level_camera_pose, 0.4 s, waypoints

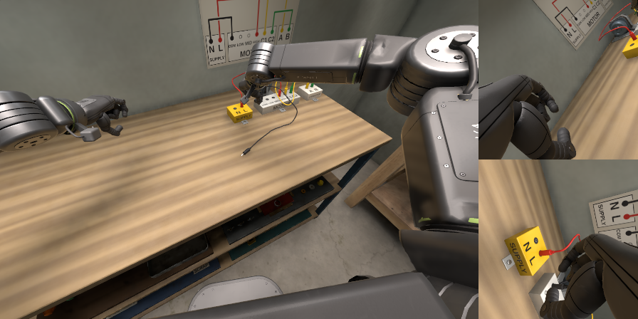R 50 328 545, 36 88 29, -62 0 78, 14, tips 15 21 90, 14 58 92, 5 36 62, -8 34 56, -18 33 50. L -301 286 363, 5 92 39, -11 39 -91, 14, tips 14 -21 90, 15 -58 92, 5 -37 63, -8 -33 55, -18 -33 50. Base. Head -8 50. Camera 451, 0 77 64, 100 0 0
R512582386536588529438500578014t500500500i500500500m500500500r500500500l500500500 L425571341505592539489539409014t500500500i500500500m500500500r500500500l500500500 B500500500 E500500

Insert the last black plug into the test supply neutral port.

R513590370497600497438500578015 Ll501500499
